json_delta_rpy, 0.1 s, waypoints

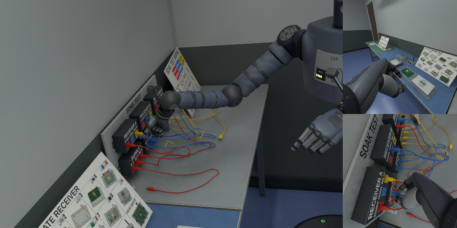R 698 -419 188, 75 -23 -63, -62 -56 -54, 0, tips 16 37 123, 16 58 124, 7 45 63, -10 43 55, -22 42 51. L 534 277 384, 41 -52 -75, -89 -40 -21, 11, tips 15 -28 124, 15 -65 126, 6 -43 74, -10 -40 66, -22 -39 59. Base. Camera 1181 953 953, -37 -82 -43, -87 47 -15

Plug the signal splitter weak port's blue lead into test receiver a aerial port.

{"right": {"position": {"x": 5.1, "y": -7.0, "z": -10.1}, "rotation": {"roll": -0.1, "pitch": -0.2, "yaw": 0.1}, "thumb": {"thumb_x": 2.1, "thumb_y": 20.5, "thumb_z": -7.9}, "index": {"index_x": 4.0, "index_y": -20.3, "index_z": -8.8}, "middle": {"middle_x": -0.1, "middle_y": -0.7, "middle_z": 0.8}, "ring": {"ring_x": -0.5, "ring_y": -0.5, "ring_z": 0.1}, "little": {"little_x": 0.7, "little_y": -0.8, "little_z": 0.8}}, "left": {"position": {"x": -0.4, "y": -0.4, "z": 0.2}, "thumb": {"thumb_x": 0.3, "thumb_y": 0.4, "thumb_z": 0.0}, "index": {"index_x": -0.1, "index_y": 0.3, "index_z": 0.0}, "middle": {"middle_x": -0.1, "middle_y": -0.1, "middle_z": 0.2}, "ring": {"ring_x": 0.0, "ring_y": 0.1, "ring_z": 0.0}, "little": {"little_x": 0.1, "little_y": 0.0, "little_z": 0.1}}, "base": {"forward": 0.0, "left": -0.1, "turn_left": 0.0}}
